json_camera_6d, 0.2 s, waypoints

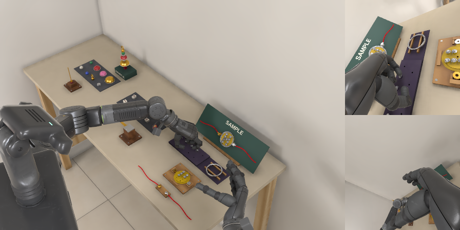R 117 164 1115, -63 -62 46, 77 -42 49, 96, tips 15 -12 123, 21 106 124, 4 106 125, -13 107 122, -28 104 102. L 63 133 1617, 12 75 66, -97 -5 23, 15, tips 17 -26 107, 17 -68 108, 6 -43 74, -10 -40 66, -22 -39 59. Camera 1228, -4 -73 -68
{"right": {"position": [0.117, 0.164, 1.115], "rotation": [0.109, -0.659, -0.744, 0.766, -0.421, 0.485], "gripper": 0.096, "thumb": [0.015, -0.012, 0.123], "index": [0.021, 0.106, 0.124], "middle": [0.004, 0.106, 0.125], "ring": [-0.013, 0.107, 0.122], "little": [-0.028, 0.104, 0.102]}, "left": {"position": [0.063, 0.133, 1.617], "rotation": [-0.199, 0.664, -0.721, -0.973, -0.047, 0.226], "gripper": 0.015, "thumb": [0.017, -0.026, 0.107], "index": [0.017, -0.068, 0.108], "middle": [0.006, -0.043, 0.074], "ring": [-0.010, -0.040, 0.066], "little": [-0.022, -0.039, 0.059]}}

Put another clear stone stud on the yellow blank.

{"right": {"position": [0.117, 0.164, 1.115], "rotation": [0.108, -0.658, -0.745, 0.766, -0.423, 0.484], "gripper": 0.096, "thumb": [0.015, -0.012, 0.123], "index": [0.021, 0.106, 0.124], "middle": [0.004, 0.106, 0.125], "ring": [-0.013, 0.107, 0.122], "little": [-0.028, 0.104, 0.102]}, "left": {"position": [0.076, 0.121, 1.640], "rotation": [-0.052, 0.676, -0.735, -0.991, 0.056, 0.122], "gripper": 0.015, "thumb": [0.017, -0.026, 0.107], "index": [0.018, -0.068, 0.108], "middle": [0.006, -0.043, 0.074], "ring": [-0.010, -0.040, 0.066], "little": [-0.021, -0.039, 0.059]}}
